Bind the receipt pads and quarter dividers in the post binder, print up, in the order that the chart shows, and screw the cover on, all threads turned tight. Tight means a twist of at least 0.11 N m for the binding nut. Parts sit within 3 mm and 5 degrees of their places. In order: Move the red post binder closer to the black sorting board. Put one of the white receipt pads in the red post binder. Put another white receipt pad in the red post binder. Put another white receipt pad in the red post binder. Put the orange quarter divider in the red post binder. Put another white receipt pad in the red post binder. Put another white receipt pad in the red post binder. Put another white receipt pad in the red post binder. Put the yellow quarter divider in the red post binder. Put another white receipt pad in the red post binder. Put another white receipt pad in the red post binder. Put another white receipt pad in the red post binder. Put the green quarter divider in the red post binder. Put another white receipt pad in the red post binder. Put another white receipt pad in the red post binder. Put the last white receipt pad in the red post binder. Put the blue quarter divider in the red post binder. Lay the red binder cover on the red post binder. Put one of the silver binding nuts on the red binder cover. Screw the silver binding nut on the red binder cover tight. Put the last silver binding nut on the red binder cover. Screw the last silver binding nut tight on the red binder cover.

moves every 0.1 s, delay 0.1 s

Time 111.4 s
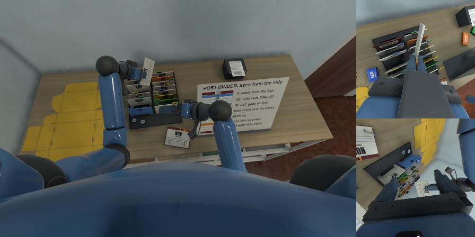C566 R495653326424559528435426481094e561649240 L464656374535580549592481465007e448644278 E500566

R500513495498500504500 L521513433482481481500
R499514495498501503500 L522515433484489483500
R499514496498501501500 L522516432486499486500
R498514496498501499500 L523516432489510488500
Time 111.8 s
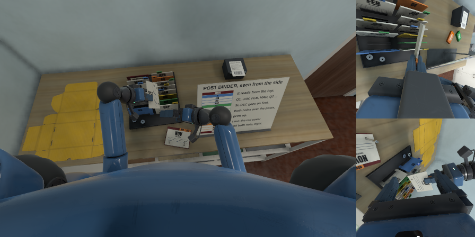C566 R494659324421556527439422484094e562648235 L474662345546581537588452495007e450649254 E500566

R497516498498502497500 L522515436493518489500
R495517501498502494500 L520512443497523490500
R494516502499501494500 L515509458499520492500
R493511502 L507505479499511495500
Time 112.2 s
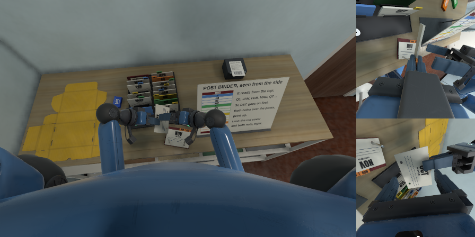C566 R493666324426561527434426488094e563648235 L482668319565575516576439477007e452648235 E500566

R495506502500500499500 L502501495
R497503501
hold
R500499500
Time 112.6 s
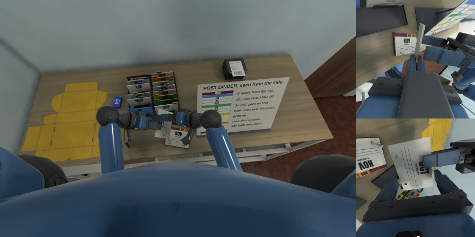C566 R491669324427563527433427488094e564648236 L484669316568573511573437473007e453648233 E500566

hold
hold
hold
R499502501499500499500 L500500500
R496504502
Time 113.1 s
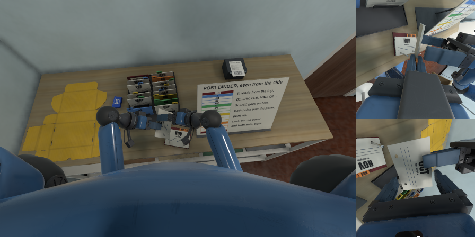C566 R491669324427563527433427488094e563648236 L484669316568573512573437473007e453648233 E500566

R493505502499500499500
R492506502499500499460
R495504502500500500460
R499502501500500500460
